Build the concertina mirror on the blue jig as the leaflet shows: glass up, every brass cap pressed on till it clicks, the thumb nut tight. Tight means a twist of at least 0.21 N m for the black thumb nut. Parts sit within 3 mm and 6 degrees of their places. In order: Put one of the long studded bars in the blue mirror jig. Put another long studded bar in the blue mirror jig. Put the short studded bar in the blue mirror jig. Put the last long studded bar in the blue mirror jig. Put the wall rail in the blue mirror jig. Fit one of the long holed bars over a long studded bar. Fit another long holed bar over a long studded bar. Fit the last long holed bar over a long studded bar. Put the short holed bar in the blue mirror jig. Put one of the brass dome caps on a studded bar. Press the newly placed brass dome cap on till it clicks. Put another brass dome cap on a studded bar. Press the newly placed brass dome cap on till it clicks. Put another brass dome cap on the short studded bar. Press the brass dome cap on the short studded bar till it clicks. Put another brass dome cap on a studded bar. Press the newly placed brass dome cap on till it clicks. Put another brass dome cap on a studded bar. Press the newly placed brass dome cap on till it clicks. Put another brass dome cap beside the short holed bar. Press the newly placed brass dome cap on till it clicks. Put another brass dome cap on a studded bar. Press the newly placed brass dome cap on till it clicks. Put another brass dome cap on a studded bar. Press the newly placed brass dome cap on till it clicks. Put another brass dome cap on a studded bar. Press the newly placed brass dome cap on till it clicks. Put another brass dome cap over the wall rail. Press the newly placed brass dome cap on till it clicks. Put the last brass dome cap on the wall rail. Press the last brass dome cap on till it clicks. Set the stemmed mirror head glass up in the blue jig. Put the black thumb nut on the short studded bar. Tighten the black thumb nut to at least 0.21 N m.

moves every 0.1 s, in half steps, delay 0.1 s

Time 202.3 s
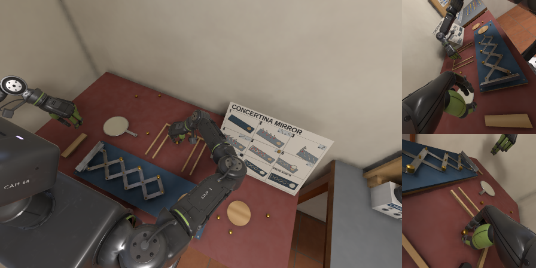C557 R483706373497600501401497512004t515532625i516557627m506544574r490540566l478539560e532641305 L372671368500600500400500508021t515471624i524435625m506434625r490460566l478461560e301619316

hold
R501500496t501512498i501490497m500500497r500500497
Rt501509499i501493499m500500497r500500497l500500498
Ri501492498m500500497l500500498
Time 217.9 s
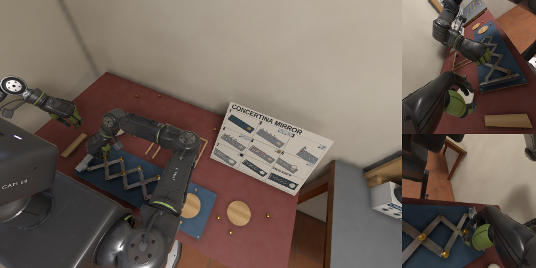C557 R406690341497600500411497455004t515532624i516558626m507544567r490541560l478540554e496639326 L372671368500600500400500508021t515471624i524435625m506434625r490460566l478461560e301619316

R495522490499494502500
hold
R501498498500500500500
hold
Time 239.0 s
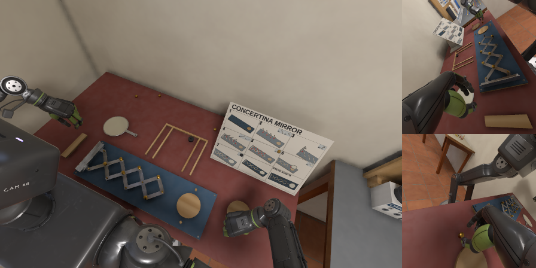C557 R542700269497600499402497480015t515526625i515568625m507543574r490540566l478539559e550618216 L373671368500600500400500508021t515471624i524435625m506434625r490460566l478461560e301619316

R499528504499500502500
R499528502
R500522500
R500516500
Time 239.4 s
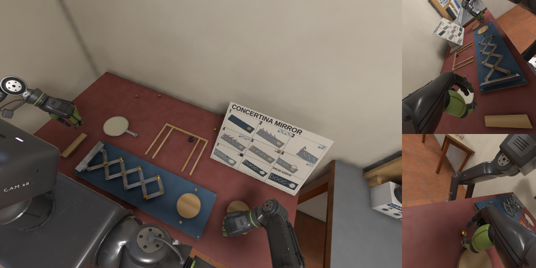C557 R542705270496600499402496480015t515526625i515568625m507543574r490540566l478539559e551620219 L373671368500600500400500508021t515471624i524435625m506434625r490460566l478461560e301619316

R500512500
hold
R499506497
R501504498
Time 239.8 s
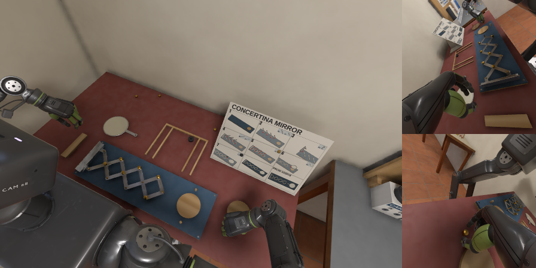C557 R542706270497600499402497481014t515526624i515568625m507543574r490540566l478539559e551621219 L372671368500600500400500508021t515471624i524435625m506434625r490460566l478461560e301619316

R501502498t499505500i500495500
Rt500505500
R500500500t500505500
Rt500506500i501495500
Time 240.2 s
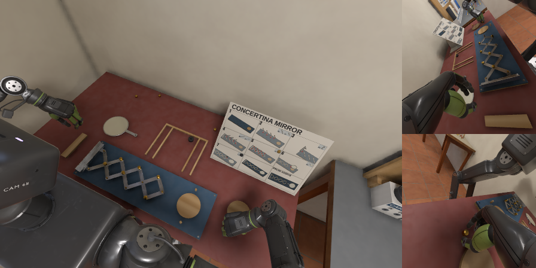C557 R542706270497600499402497480012t515527625i515565625m507543574r490540566l478539559e551621219 L373671368500600500400500508021t515471624i524435625m506434625r490460566l478461560e301619316

Rt500506500i501495500
Rt500506499i501495500
Rt500507499i500495500
Rt500504499i500499500
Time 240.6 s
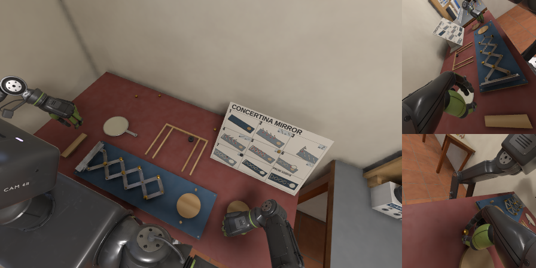C557 R542706270497600499402497480005t515532625i516560626m507543574r490540566l478539559e551621219 L373671368500600500400500508021t515471624i524435625m506434625r490460566l478461560e301619316

Rt501507498i501494498m500500499r500500499
Rt501510497i502491496m500500497r500500497l501501497
hold
Rt501510497i501491497m500500497r500500497
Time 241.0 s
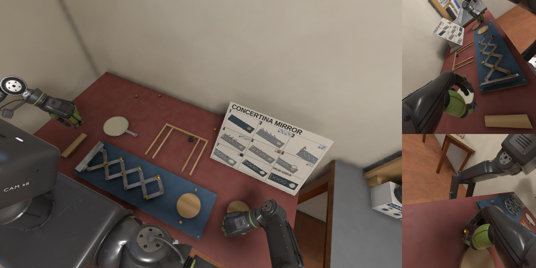C557 R542706270497600499402496480003t515533625i516559625m507543573r490540565l478539559e551621219 L373671368500600500400500508021t515471624i524435625m506434625r490460566l478461560e301619316

Rm500500497r500500497l501501498
Rm500500497l501501498
Rt501507498i501493498m500500497r500500497l500500498
R500496500t501505499i501495499m500500497l500500498
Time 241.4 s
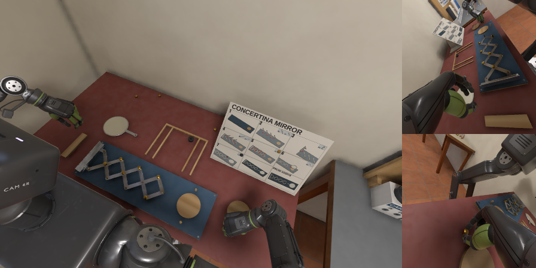C557 R542706270497600499402496480002t515534624i516559625m507544569r490540561l479540555e551621219 L373671368500600500400500508021t515471624i524435625m506434625r490460566l478461560e301619316

R500488500m500501498r500501498
R500476500t500505499r499501500l500501500
R498460499m500500501l500500501
R490444505500496500500
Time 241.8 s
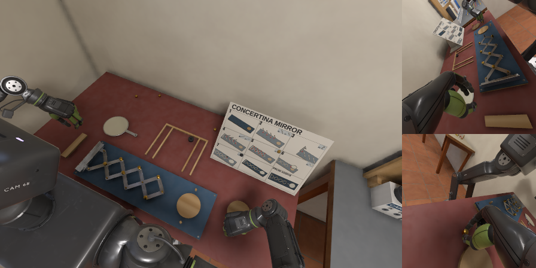C557 R542704270497600499402496481003t515533625i516559626m507544566r490541559l479540553e551620218 L373671368500600500400500508021t515471624i524435625m506434625r490460566l478461560e301619316

R475432512500490500500
R454436524500482500500
R430456537500476500500
R414476547500474500500t501506499i500494498
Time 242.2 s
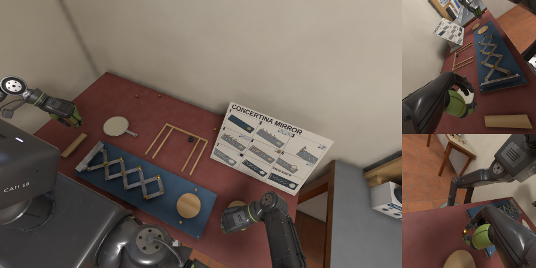C557 R537691272497600499404497473003t515533625i516559626m507544568r490541560l478540554e550618216 L373671368500600500400500508021t515471624i524435625m506434625r490460566l478461560e301619316

R409490549500474500500t501505499
R407496549499476502500
R407498549499476502500i501495498
R407498549500474500500
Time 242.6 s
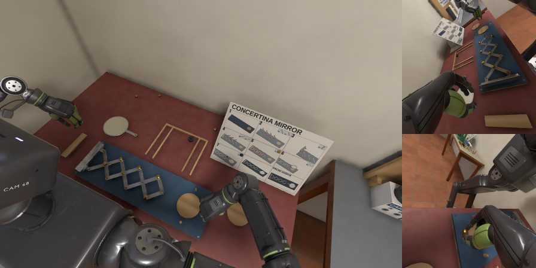C557 R517688282497600498411497455003t515533625i516559626m507544568r490541560l478540554e554625228 L373671368500600500400500508021t515471624i524435625m506434625r490460566l478461560e301619316

R407498549502474501500e509548609
R405498548502474501500
R407498549500474500500
R406498546499474502500
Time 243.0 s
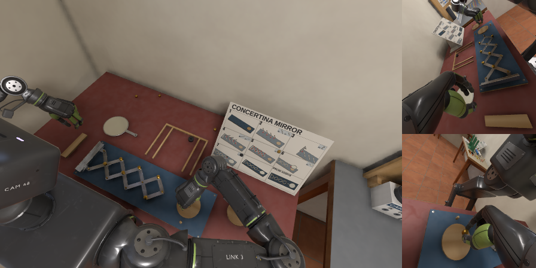C557 R497688293498600498421497439003t515533625i516559625m507544568r490541560l478540554e556637251 L373671368500600500400500508021t515471624i524435625m506434625r490460566l478461560e301620316

R407498549501476503500
R407498549502476501500
R408498547502474501500e438524625
R406500546502474501500e430516618
